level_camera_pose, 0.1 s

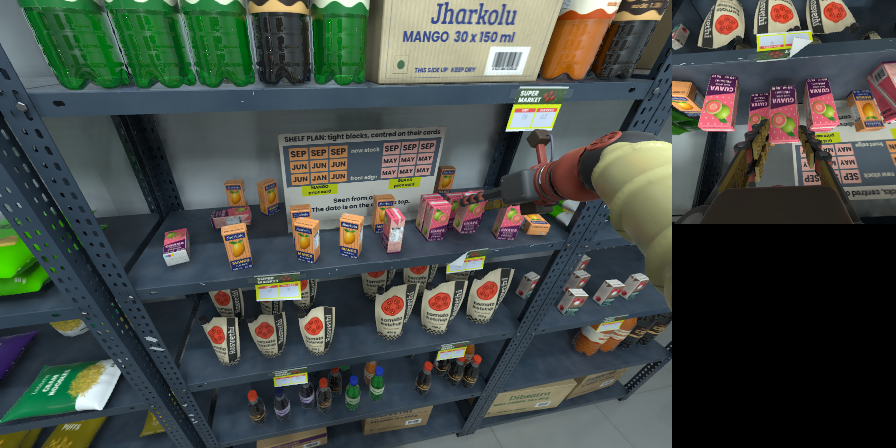R 324 283 551, -13 59 80, -99 -2 -15, 45. Base. Head -10 32. Camera 401, 0 53 85, 100 0 0
R581571388487559580401498485045 B500500500 E500500

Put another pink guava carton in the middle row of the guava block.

R581571388487559580401498485037 E500501
